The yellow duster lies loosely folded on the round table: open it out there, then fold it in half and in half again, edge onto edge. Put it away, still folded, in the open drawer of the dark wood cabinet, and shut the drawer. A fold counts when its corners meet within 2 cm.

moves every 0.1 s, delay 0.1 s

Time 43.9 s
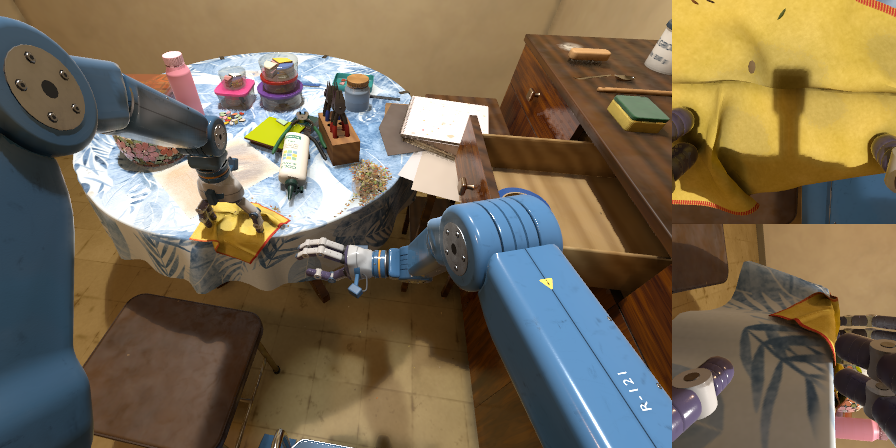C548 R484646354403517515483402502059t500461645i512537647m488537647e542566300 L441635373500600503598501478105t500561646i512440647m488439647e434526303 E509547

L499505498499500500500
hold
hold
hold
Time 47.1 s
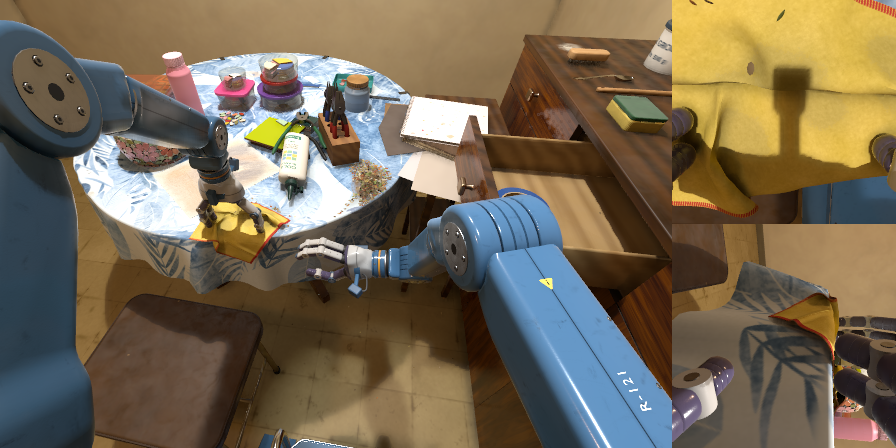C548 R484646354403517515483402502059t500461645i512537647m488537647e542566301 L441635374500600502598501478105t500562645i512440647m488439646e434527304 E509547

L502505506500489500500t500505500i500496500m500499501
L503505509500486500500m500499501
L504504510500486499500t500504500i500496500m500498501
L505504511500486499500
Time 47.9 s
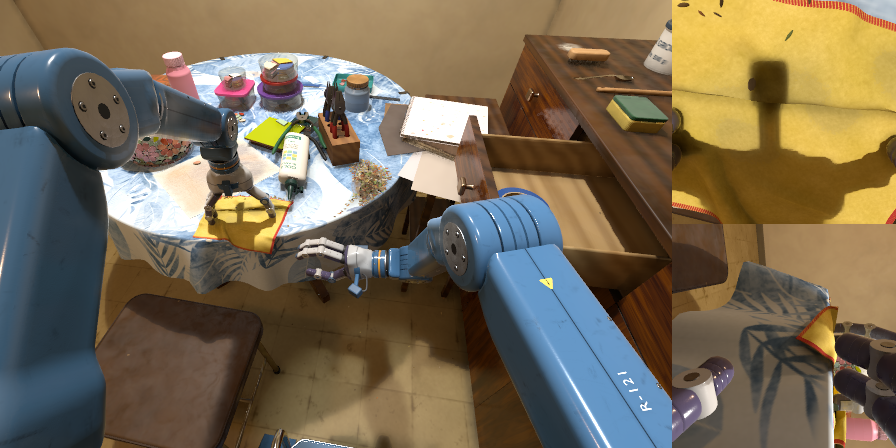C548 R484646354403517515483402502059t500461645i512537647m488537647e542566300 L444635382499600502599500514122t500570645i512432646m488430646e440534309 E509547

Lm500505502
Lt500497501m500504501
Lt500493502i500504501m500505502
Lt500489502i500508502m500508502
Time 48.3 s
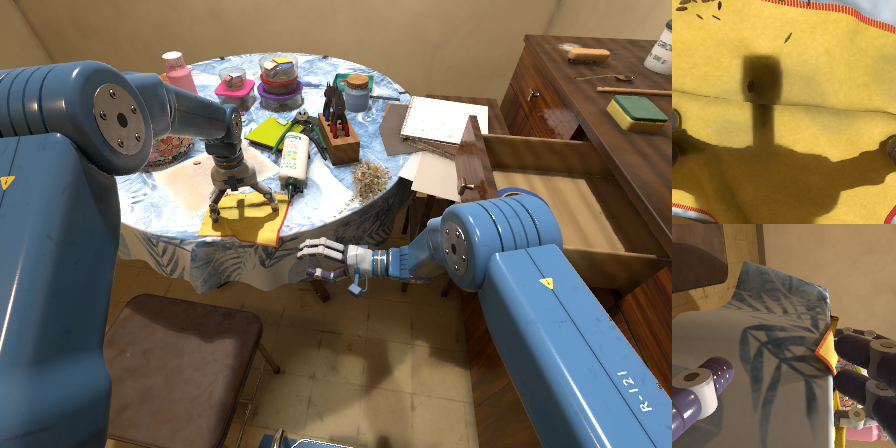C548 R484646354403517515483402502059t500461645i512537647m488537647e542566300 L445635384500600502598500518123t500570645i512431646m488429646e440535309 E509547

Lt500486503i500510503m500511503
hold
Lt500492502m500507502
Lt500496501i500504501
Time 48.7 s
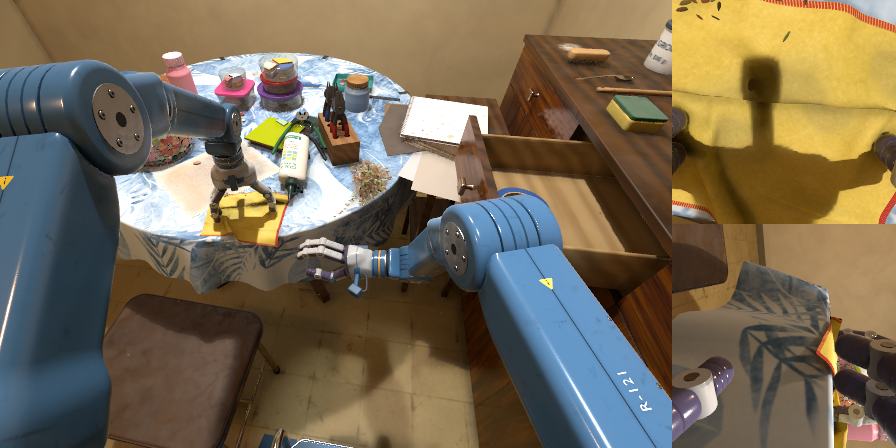C548 R484646354403517515483402502059t500461645i512537647m488537647e542566301 L445634384500600502598500519109t500561647i512437648m488434648e440534309 E509547

Lt500498500i500502500m500503501
Lt500500499i500501499m500502500
Lt500501499m500501500
hold
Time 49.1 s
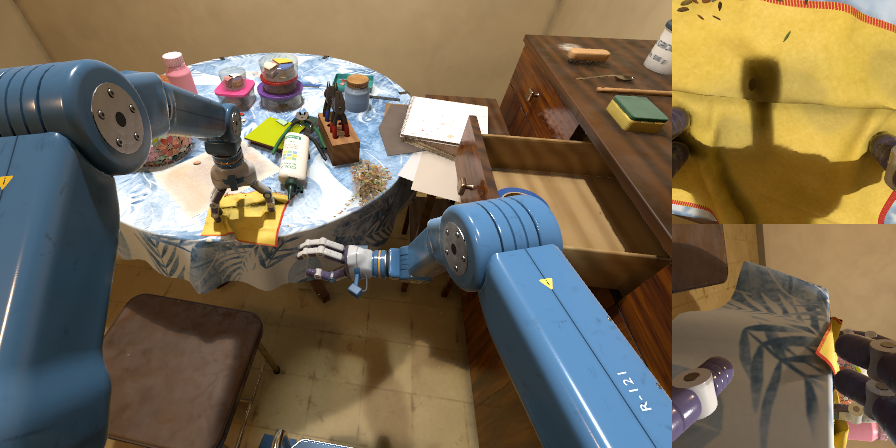C548 R484646354403517515483402502059t500461645i512537647m488537647e542566300 L445634384500600502598500519108t500561647i512437647m488434647e440534309 E509547

hold
hold
Lt500501500m500501500
Li500499500
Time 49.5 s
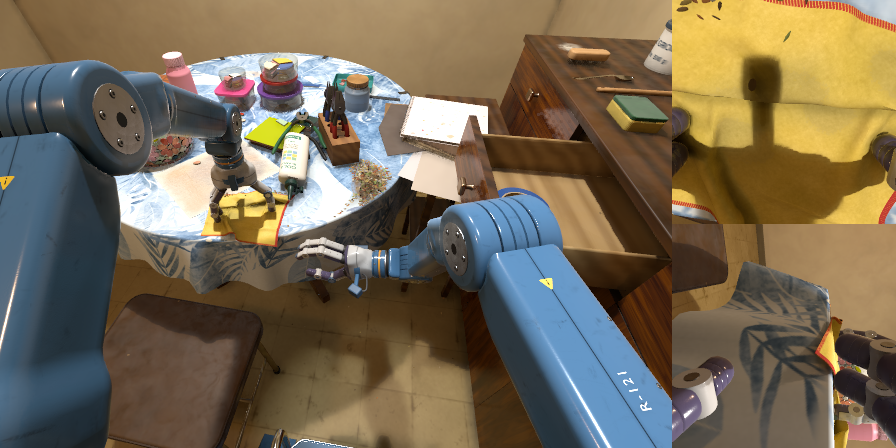C548 R484646354403517515483402502059t500461645i512537647m488537647e542566300 L445635384500600502598500519109t500562646i512437647m488434647e440535309 E509547

hold
hold
Lt500501500
hold
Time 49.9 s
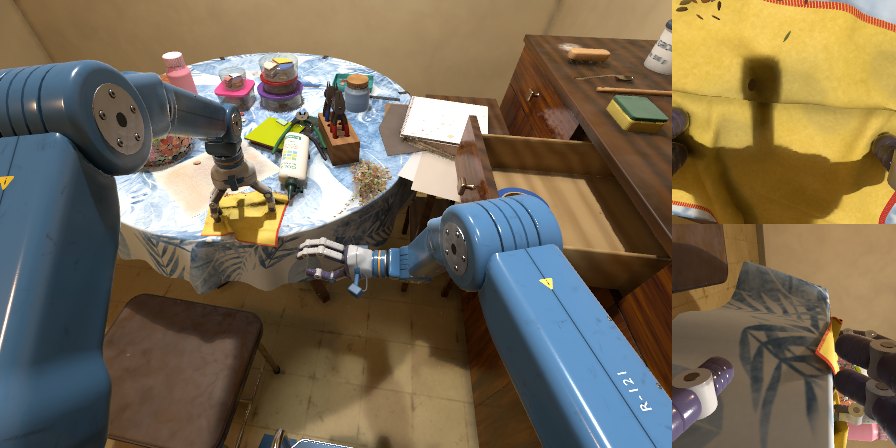C548 R484646354403517515483402502059t500461645i512537647m488537647e542566300 L445635384500600502598500519110t500562646i512437647m488434647e440534309 E509547

hold
hold
hold
hold
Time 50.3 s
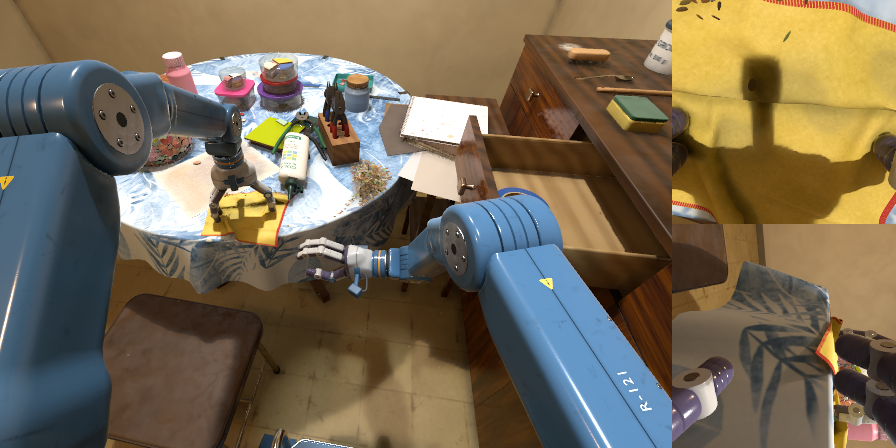C548 R484646354403517515483402502059t500461645i512537647m488537647e542566300 L445635384500600502598500519110t500563646i512437647m488434647e440534309 E509547

hold
hold
hold
hold
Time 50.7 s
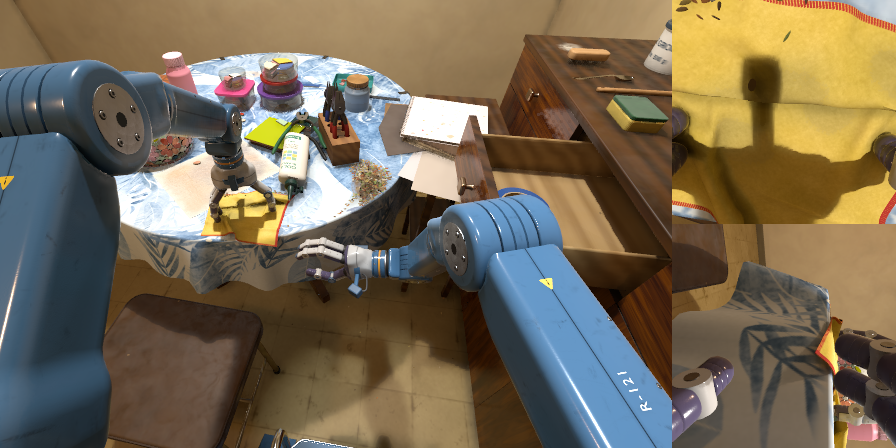C548 R484646354403517515483402502059t500461645i512537647m488537647e542566300 L445635384500600502598500519110t500563646i512437647m488434647e440534309 E509547

L494504497500506500500
L489504498500512500500
L489504498500515500500
L492504498500515500500t500499500
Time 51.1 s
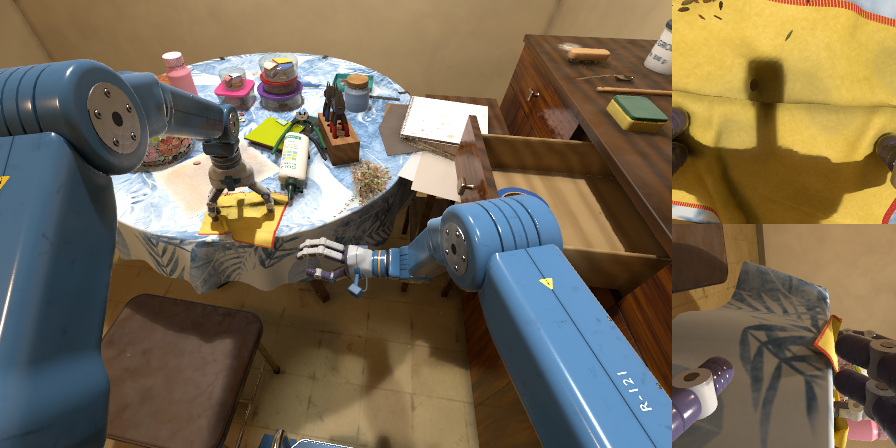C548 R484646354403517515483401502059t500461645i512537647m488537647e542566300 L443635384500600502600500508112t500565646i512436647m488434647e438535309 E509547

L496504499500516500500
L499504499499516500500
L502504499499516500500m500501500
L504504499500516500500
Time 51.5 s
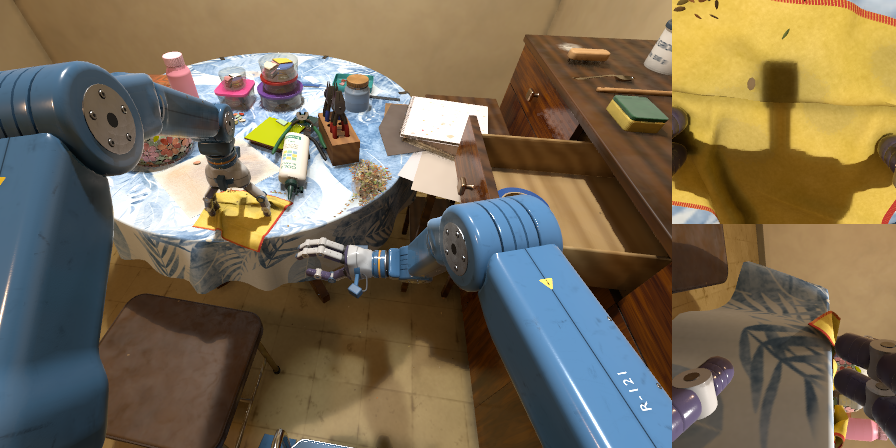C548 R484646354403517515483402502059t500461645i512537647m488537647e542566300 L442635385500600502599500486113t500565645i512436647m488434647e438535309 E509547

L505504500500515500500
L506503500500515501500
L507503500500516501500
L507504500500516501500
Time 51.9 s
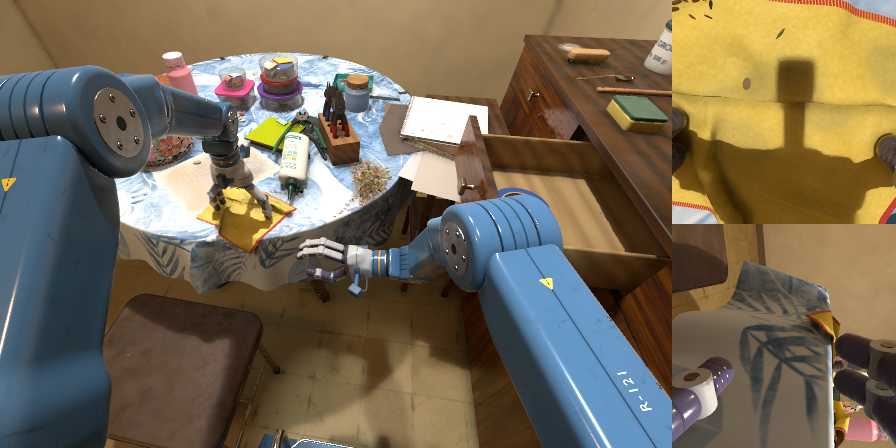C548 R484646354403517515483402502059t500461645i512537647m488537647e542566300 L444635386500600502594500465113t500564645i512436647m488434646e440536310 E509547

L506503500500516501500
L505503500500516501500
L504503500500516501500
L503503499501516501500
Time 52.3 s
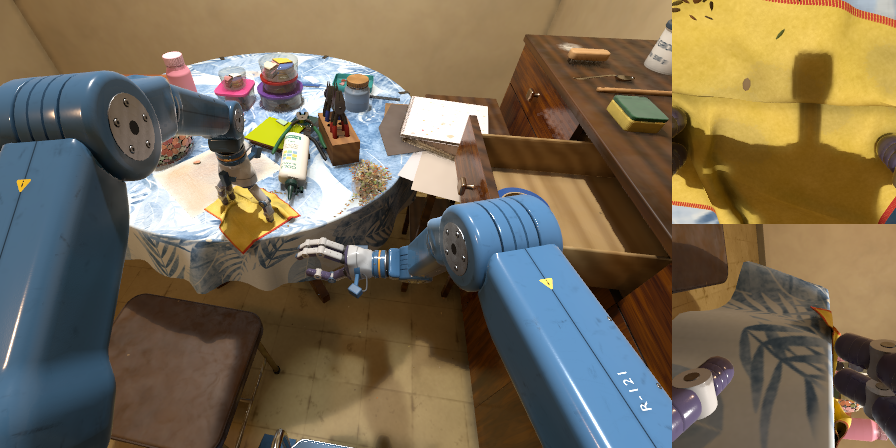C548 R484646354403517515483402502059t500461645i512537647m488537647e542566300 L447635387501600502583500445113t500564645i512436647m488434646e442538310 E509547

L503503498501515501500
L502503498500516502500
L501503498500516502500
L499503498501516501500
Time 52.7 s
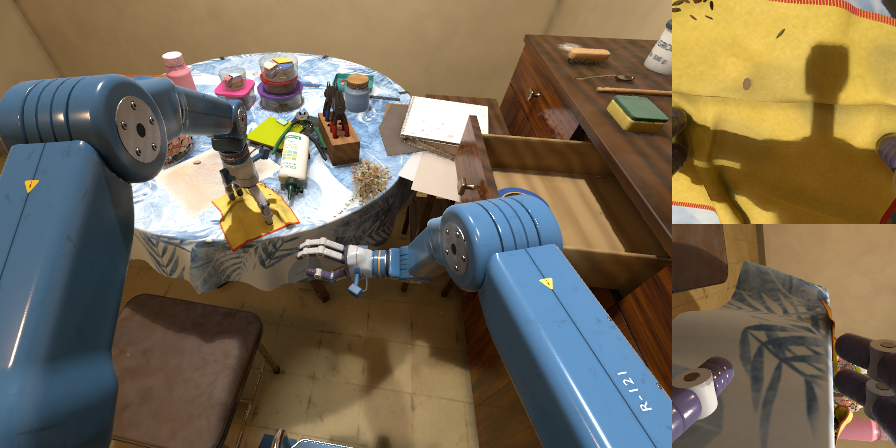C548 R484646354403517515483402502059t500461645i512537647m488537647e542566300 L448635388501600502569501428113t500565645i512436647m488434646e443538311 E509547

L498503497501516501500
L497503496501515502500
L497503496501516502500
L498503496501516501500
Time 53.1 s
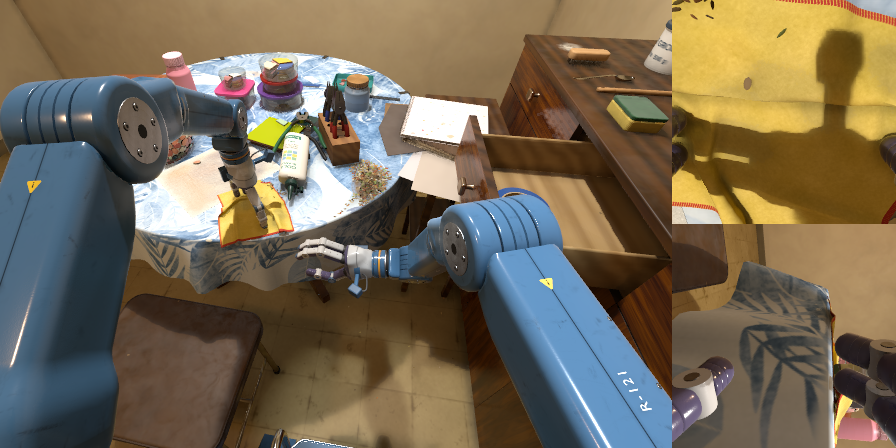C548 R484646354403517515483402502059t500461645i512537647m488537647e542566300 L448635388501600502552501414114t500566645i512436647m488434646e442538311 E509547

L497503496501516501500
L497503496502516501500
L497503497502516501500
L497501497501515501500
